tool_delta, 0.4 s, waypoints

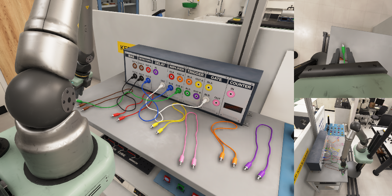R -327 437 730, -34 93 14, 37 0 93, 20. Base. Camera 1306, 0 53 85, 100 -1 0

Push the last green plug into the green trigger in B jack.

R488500530500500500499 B500500500
